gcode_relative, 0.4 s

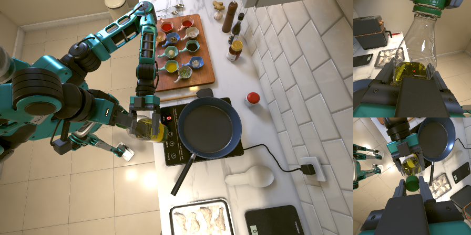R 398 119 387, 19 19 -96, 89 38 25, 35. L 427 134 264, 54 -81 -24, -83 -49 -26, 78. Camera 615 127 812, -22 20 -96, 80 60 -6

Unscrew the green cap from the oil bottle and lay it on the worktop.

T1 G91 G1 X-0.1 Y0.2 Z0.5 A-11.3 B-4.7 C45.0 S19.6
T2 G91 G1 X0.3 Y-0.1 Z0.2 A-0.1 B-0.2 C-0.3 S62.0
